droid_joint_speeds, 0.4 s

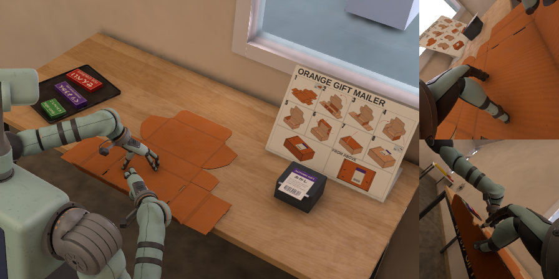R joints 11 17 -20 116 69 -47 -25, 442 -24 71, 39 55 -74, 43 60 67, 48, tips 14 7 105, 18 68 105, 3 67 106. L joints 51 22 -34 76 73 -74 3, 570 39 13, 2 -2 -100, -56 83 -3, 81, tips 13 11 103, 18 -89 104, 3 -90 105. Torso joints 235. Base. Camera -512 -821 1323, 66 38 -65, 54 -84 6

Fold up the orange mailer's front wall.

[0.28, 0.00, 0.05, -0.32, 0.16, 0.02, -0.08, 0.59, -0.004, 0.008, -0.003, 0.000, 0.000, 0.000, 0.000, 0.000, 0.000, 0.00, 0.00, 0.00, 0.00, 0.00, 0.00, 0.00, 0.00, 0.000, 0.000, 0.000, 0.000, 0.000, 0.000, 0.001, 0.002, 0.003, 0.001, 0.000, 0.000, 0.000]
